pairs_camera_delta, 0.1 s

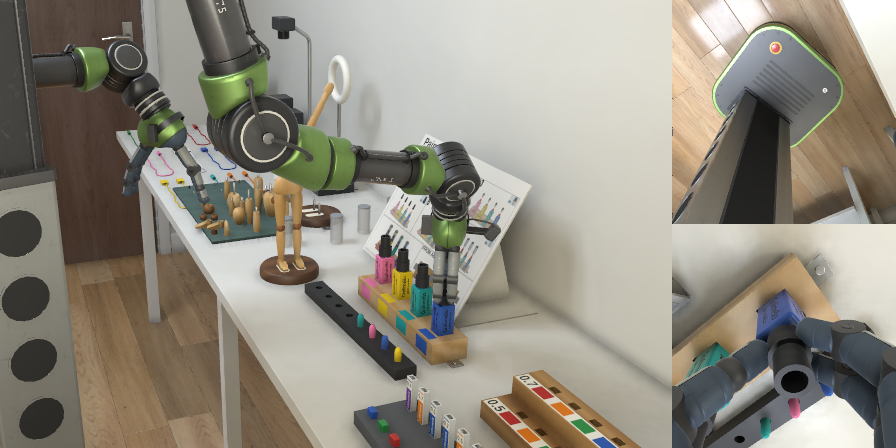R 188 116 1395, -2 96 27, -17 27 -95, 15, tips 0 -16 144, 12 16 146, -12 17 146. L -312 -60 1492, -1 94 34, 96 11 -26, 126, tips 0 75 145, 12 -74 147, -12 -74 147. Base. Camera 697, 1 -94 -34

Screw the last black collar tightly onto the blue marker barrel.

R: position x=+0 y=+1 z=+1 rotation rx=-0.1 ry=+7.5 rz=+2.8 grip=-15 thumb thumb_x=+0 thumb_y=+21 thumb_z=-10 index index_x=+0 index_y=-18 index_z=-7 middle middle_x=+0 middle_y=-20 middle_z=-8 | base forward=+0 left=+0 turn_left=+0.0
